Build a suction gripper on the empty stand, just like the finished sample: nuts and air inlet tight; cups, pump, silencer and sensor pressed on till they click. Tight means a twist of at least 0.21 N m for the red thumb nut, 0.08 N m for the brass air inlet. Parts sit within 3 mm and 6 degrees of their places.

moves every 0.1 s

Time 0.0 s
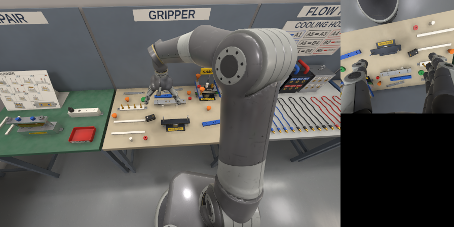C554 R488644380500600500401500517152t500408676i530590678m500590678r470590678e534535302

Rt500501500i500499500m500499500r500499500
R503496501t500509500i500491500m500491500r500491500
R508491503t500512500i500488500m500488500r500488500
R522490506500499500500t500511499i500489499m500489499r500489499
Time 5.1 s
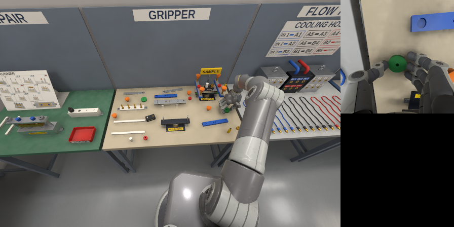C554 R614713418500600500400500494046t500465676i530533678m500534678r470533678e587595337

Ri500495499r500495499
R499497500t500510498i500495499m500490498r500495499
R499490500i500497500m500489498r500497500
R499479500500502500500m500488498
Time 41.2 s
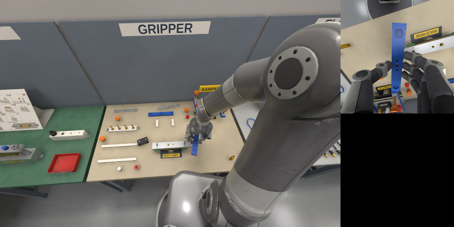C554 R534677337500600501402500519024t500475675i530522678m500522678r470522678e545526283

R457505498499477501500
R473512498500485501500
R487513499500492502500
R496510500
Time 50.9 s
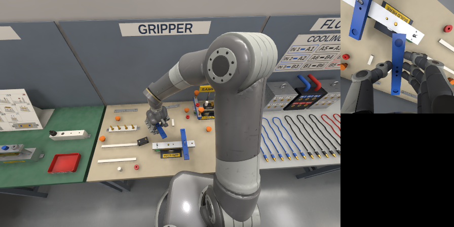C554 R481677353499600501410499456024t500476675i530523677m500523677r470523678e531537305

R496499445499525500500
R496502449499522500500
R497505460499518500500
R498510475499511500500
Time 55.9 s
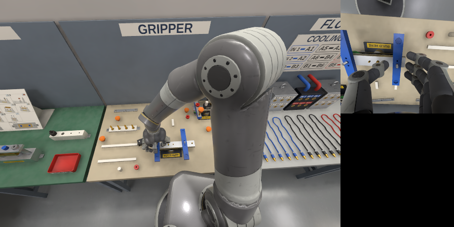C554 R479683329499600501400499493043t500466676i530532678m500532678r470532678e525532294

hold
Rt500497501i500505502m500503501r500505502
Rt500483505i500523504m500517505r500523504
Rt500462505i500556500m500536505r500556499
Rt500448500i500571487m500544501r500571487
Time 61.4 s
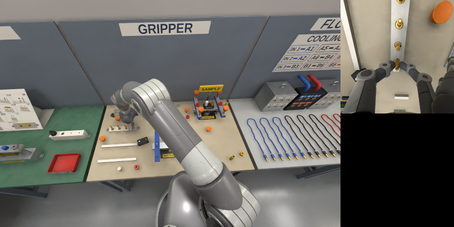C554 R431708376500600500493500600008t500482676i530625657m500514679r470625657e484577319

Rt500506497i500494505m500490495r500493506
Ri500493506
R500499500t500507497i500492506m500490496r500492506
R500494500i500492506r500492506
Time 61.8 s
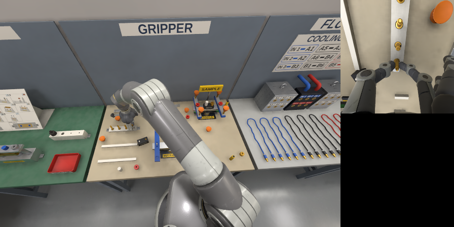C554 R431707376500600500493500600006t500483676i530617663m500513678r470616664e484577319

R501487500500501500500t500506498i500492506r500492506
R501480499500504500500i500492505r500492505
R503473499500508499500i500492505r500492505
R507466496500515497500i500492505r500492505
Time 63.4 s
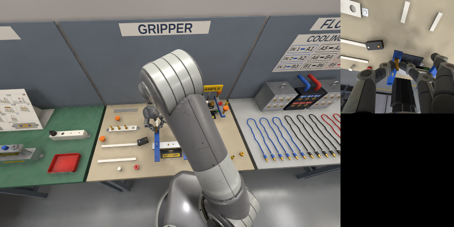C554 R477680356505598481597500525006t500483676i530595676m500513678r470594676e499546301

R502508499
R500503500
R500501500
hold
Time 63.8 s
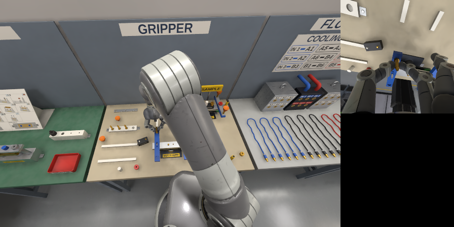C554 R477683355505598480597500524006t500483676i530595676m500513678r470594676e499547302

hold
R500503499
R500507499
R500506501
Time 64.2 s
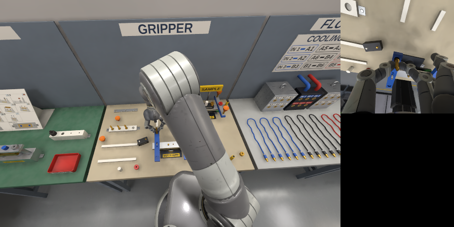C554 R477685355505598480597500524006t500483676i530595676m500513678r470594676e498547303

R500502503502500500500
R500500500507500501500
R500500495513500501500
R501500492514500501500
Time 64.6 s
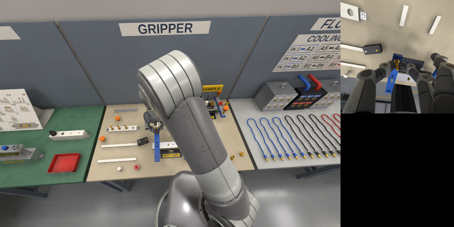C554 R477685355504599490597498524006t500483676i530595676m500513678r470594676e498545299

R501500493512500501500
R500500497507500501500
hold
hold
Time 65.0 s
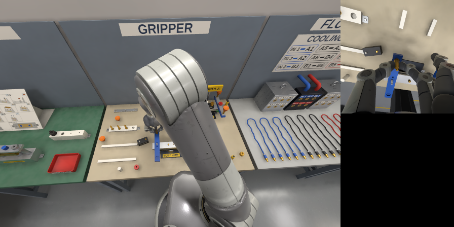C554 R477685354503600501597497524006t500483676i530595676m500513678r470594676e499541293

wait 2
Rt500503499m500495498
Rt500501500m500499500
Rt500498500m500502500
Rt500497500m500503500
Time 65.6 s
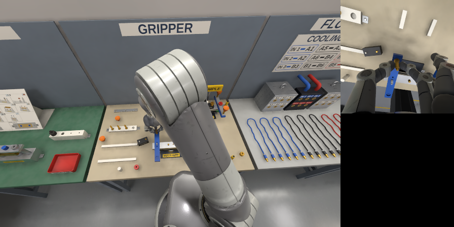C554 R477685354503600501597497524008t500483676i530595676m500514679r470594676e499541293

Rt500496500m500503500
Rt500492500i500508496m500508500r500509496
Rt500494500i500517491r500519490
Ri500517490r500518490
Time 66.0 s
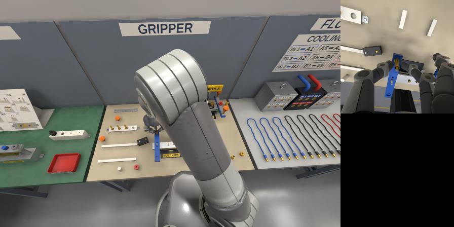C554 R477685354503600501597497524022t500476676i530603672m500521679r470603672e499541293

Ri500516489r500516490
Ri500514489r500513491
R501496499i500510492r500510492
R501489499500499500500i500506495r500506495
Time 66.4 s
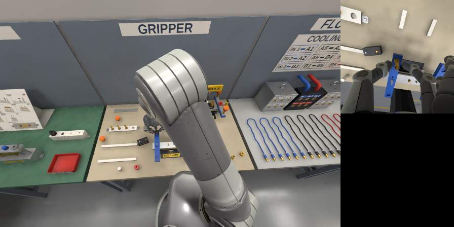C554 R477685354503600501597497524025t500475676i530621660m500523679r470621660e499541293

R498477501500495500500i500504497r500503497
R493465503500490500500r500502498
R482464506500484500500
R466472512500478500500
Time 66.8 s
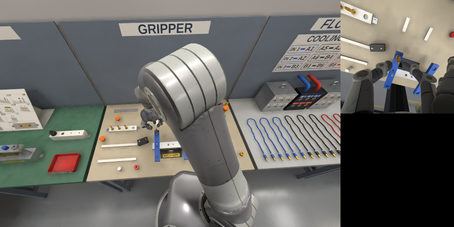C554 R475674355503600502594497534025t500475676i530625657m500523679r470624657e504536288

R454483517499474500500
R448494519499472500500
R447501520499470501500
R447504519499470501500
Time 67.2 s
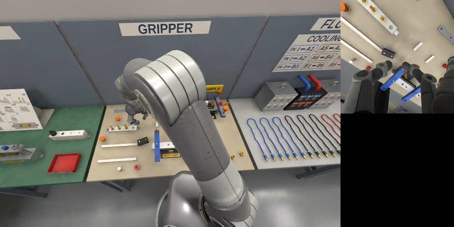C554 R455667362502600502572497569025t500475676i530625657m500523679r470625657e497543294

R448508519499470501500
R449514518500470501500
R453522517500471501500
R457531516500473501500
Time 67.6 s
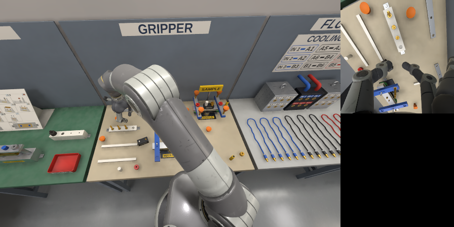C554 R430673371501600501529499596025t500475676i530625657m500523679r470625657e487558305

R466540513500476501500
R477545509500479501500
R488540505500485502500
R496530502500491502500
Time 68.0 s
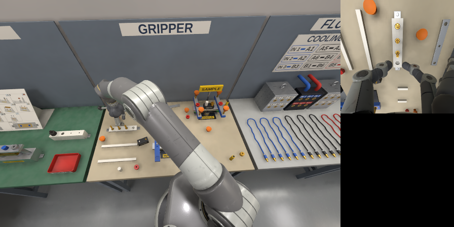C554 R419689375501600500499500600025t500475676i530625657m500523679r470625657e480575314

R500518500
R501508500501499501500
hold
hold
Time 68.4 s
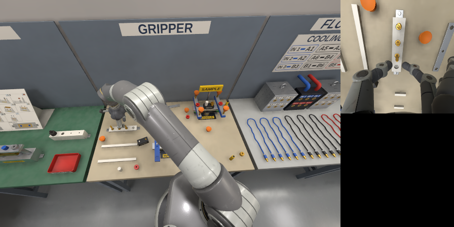C554 R419696375500600500493500600025t500475676i530625657m500523679r470625657e480577315

hold
R500500500
R500503500
R500509500
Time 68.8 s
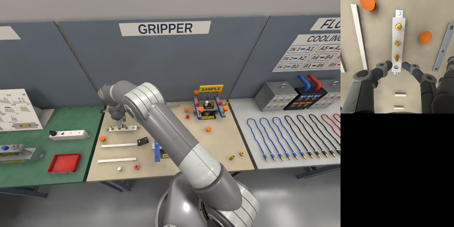C554 R418697375500600500494500600025t500475676i530625657m500523679r470625657e480577315

R500514500
R500515500
R501515500
R501514500
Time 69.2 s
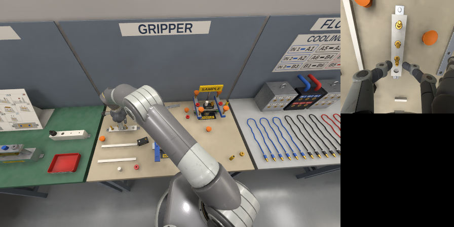C554 R419703375500600500494500600025t500475676i530625657m500523679r470625657e478581317

R500512500
R500511500
R500508500
hold
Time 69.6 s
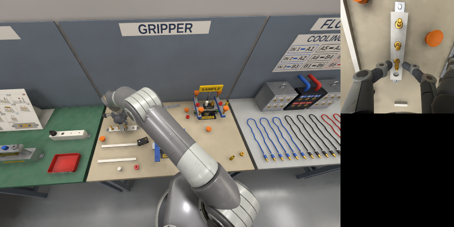C554 R419708375500600500494500600025t500475676i530625657m500523679r470625657e478584317

hold
hold
Rt500505500m500494500
hold
Rt500505500m500494500
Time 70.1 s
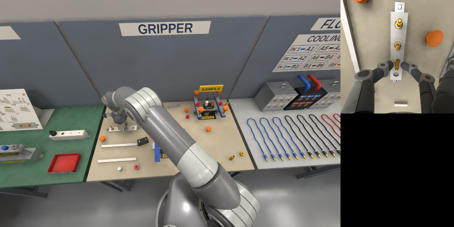C554 R419708375500600500494500600018t500478676i530625657m500519679r470625657e478584317

Rt500505500m500494500
Rt500505500m500494500
Rt500505500m500494499
Rt500502500m500493499
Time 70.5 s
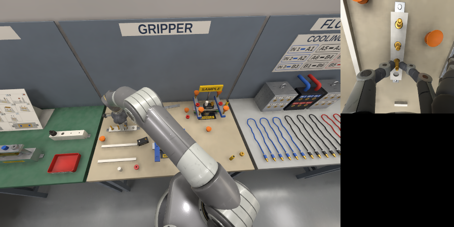C554 R419708375500600500494500600008t500482676i530625657m500514679r470625657e478584317

Rt500502499i500499501m500495498r500499501
Rt500505498i500493506m500491496r500494505
Rt500506497m500491495r500493506
R500497500t500507497i500492506m500490496r500492506
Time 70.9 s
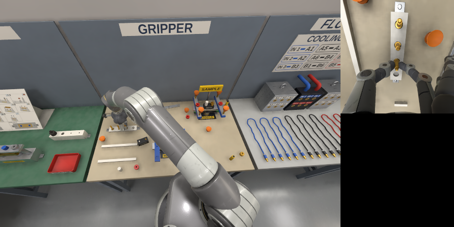C554 R419708375500600500494500600006t500483676i530619662m500513678r470619661e478584317

R500491500i500492506r500492506
R501483499500498500500i500492506r500492506
R502475498500496500500i500492505r500492505
R507469494500492501500i500492505r500492505
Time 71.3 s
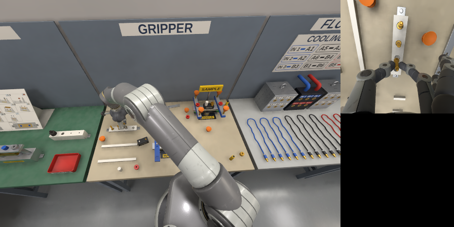C554 R419699375499600500489500599006t500483676i530609669m500513678r470609668e479579316

R515464487499488502500i500492505r500492505
R524463478499483502500i500492505r500492505
R532467469499478503500i500492505r500492505
R538474463498475503500i500493503r500492504
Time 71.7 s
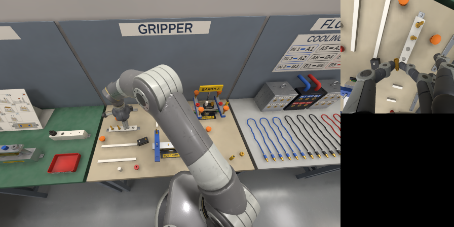C554 R428686366495600499466499594006t500483676i530601674m500513678r470601673e491560311

R541481461497474503500
R543486460497473502500
R543490459496472502500i500498501r500498501
R543492458496471502500
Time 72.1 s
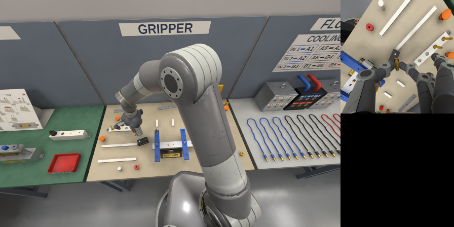C554 R446679348492600494431499572006t500483676i530596675m500513678r470596676e508544306

R543495458495471502500
R543497458495473501500
R543498458495474501500
R541500459495476501500
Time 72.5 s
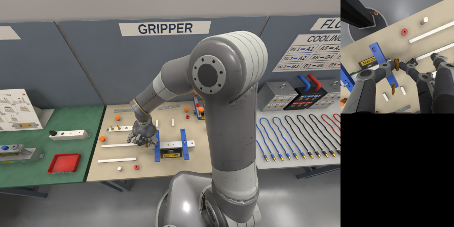C554 R467677327494599485406499533006t500483676i530595676m500513678r470595676e522535299

R540502461496479500500
R532506469496483499500
R520511480497489499500
R509513491498494500500
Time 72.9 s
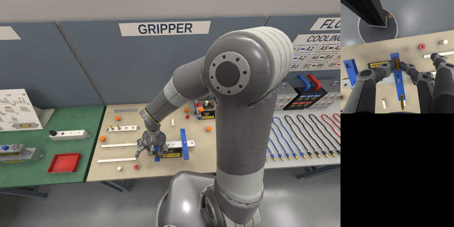C554 R479680316497598480401500512006t500483676i530595676m500513678r470595676e528532296

R503511497
R501506499
hold
R500500500
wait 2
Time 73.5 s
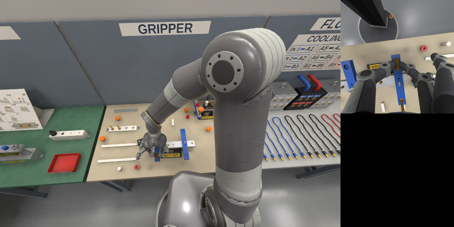C554 R480683315497598480401500511006t500483676i530595676m500513678r470595676e528534298

R501501501500501501500
R502502501500501502500
R502504501500501502500
R501506500
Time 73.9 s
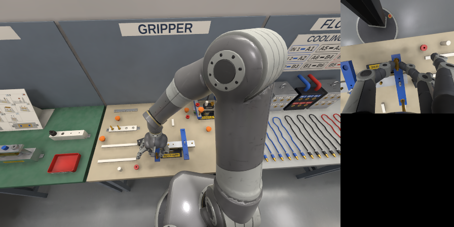C554 R480684316495598480401498512006t500483676i530595676m500513678r470595676e528534299

R500504501
R499502503501500500500
R500501500507500500500
R501500495513500501500
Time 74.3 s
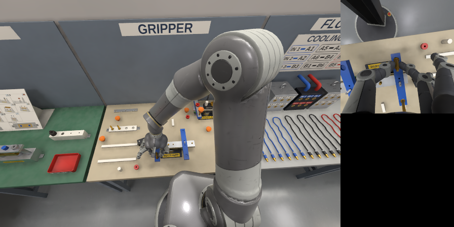C554 R480685316495599484401497512006t500483675i530595676m500513678r470595676e527534298

R500500492514500501500
R500500493512500501500
R500500496
R500500498502499500500
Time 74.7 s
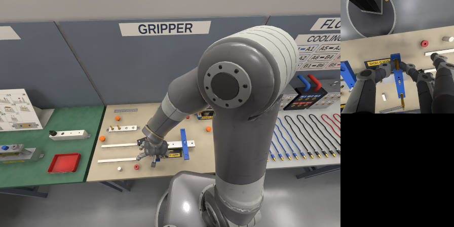C554 R480685314493600500401494512006t500483675i530595676m500513678r470595676e524530288

R501500500
hold
Rt500504499m500492497
Rt500501499m500497499
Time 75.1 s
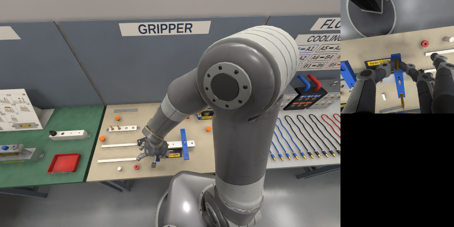C554 R480686314494600500401494511006t500483676i530595676m500513678r470595676e524530288

Rt500499500m500501500
Rt500498500m500502500
Rt500497500m500503500
Rt500496500m500504500
